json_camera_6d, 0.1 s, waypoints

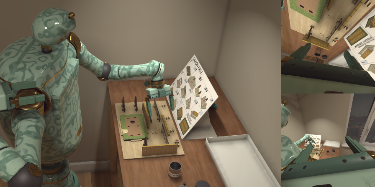R -317 -8 1128, 90 -15 42, 45 35 -82, 110. L 102 85 1818, 15 97 20, 91 -21 36, 110. Base. Camera 1276, 5 -82 -57
{"right": {"position": [-0.317, -0.008, 1.128], "rotation": [0.024, -0.925, -0.378, 0.445, 0.349, -0.825], "gripper": 0.110}, "left": {"position": [0.102, 0.085, 1.818], "rotation": [-0.392, -0.129, 0.911, 0.908, -0.212, 0.361], "gripper": 0.110}, "base": [0.000, 0.000, 0.000]}

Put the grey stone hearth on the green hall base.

{"right": {"position": [-0.317, -0.007, 1.129], "rotation": [0.024, -0.925, -0.378, 0.445, 0.349, -0.825], "gripper": 0.110}, "left": {"position": [0.105, 0.088, 1.817], "rotation": [-0.386, -0.126, 0.914, 0.910, -0.216, 0.355], "gripper": 0.070}, "base": [0.000, 0.000, -0.001]}
